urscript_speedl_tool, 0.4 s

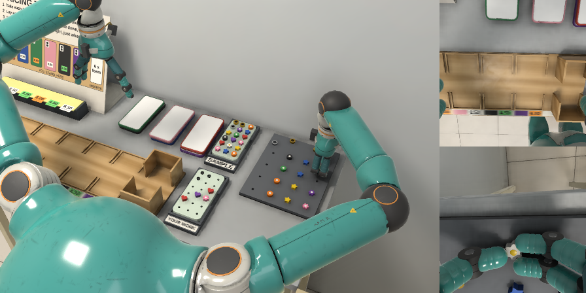R 280 912 875, 5 99 9, -43 10 -90, 5, tips 0 -13 130, 12 10 131, -12 8 131. L -291 682 944, 0 100 0, 90 0 -45, 126, tips 0 75 145, 12 -74 147, -12 -74 147. Base. Camera 928, 0 69 72, 100 0 0

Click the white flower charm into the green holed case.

speedl(in_tool([0.000, -0.001, -0.009, 0.00, 0.00, 0.00]), a=5) # right
rq_move(255) # right
set_thumb([0.000, 0.003, -0.003]) # right
set_index([0.000, -0.004, -0.002]) # right
set_middle([0.000, -0.003, -0.003]) # right
speedl(in_tool([0.000, 0.000, 0.000, 0.00, 0.00, 0.00]), a=5) # left
rq_move(0) # left
set_thumb([0.000, 0.000, 0.000]) # left
set_index([0.000, 0.000, 0.000]) # left
set_middle([0.000, 0.000, 0.000]) # left
set_base([0.000, 0.000, 0.000])
